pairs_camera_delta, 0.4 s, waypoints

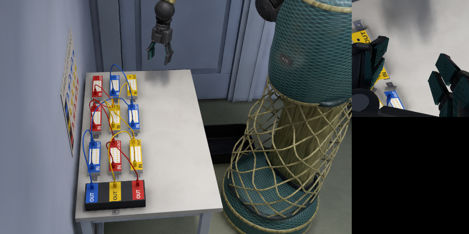R -76 -274 1879, -12 81 57, 91 32 -27, 72. Camera 1219, 4 -73 -68

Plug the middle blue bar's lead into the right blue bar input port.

position x=+46 y=-41 z=-22 rotation rx=+7.6 ry=+3.3 rz=-2.9 grip=+8
